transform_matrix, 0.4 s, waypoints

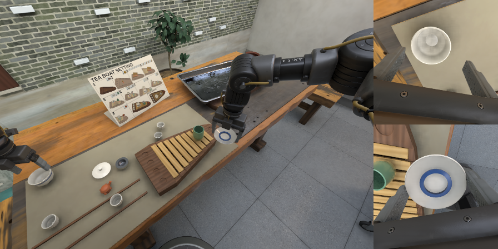R 543 -151 172, 0 0 -100, -47 -88 0, 95. L 393 617 115, 0 -1 -100, 16 -99 1, 96. Base. Head 1 46. Camera 131 3 660, 69 2 -72, 3 -100 0
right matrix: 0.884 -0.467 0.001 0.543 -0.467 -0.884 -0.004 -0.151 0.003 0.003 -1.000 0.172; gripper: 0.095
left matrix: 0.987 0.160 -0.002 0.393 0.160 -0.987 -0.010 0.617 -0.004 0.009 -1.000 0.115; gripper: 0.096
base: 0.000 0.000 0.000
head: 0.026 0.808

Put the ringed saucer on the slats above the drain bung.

right matrix: 0.867 -0.499 -0.005 0.531 -0.499 -0.867 0.004 0.013 -0.006 -0.001 -1.000 0.144; gripper: 0.089
left matrix: 0.988 0.155 0.002 0.393 0.155 -0.988 -0.002 0.623 0.002 0.002 -1.000 0.100
head: 0.025 0.808
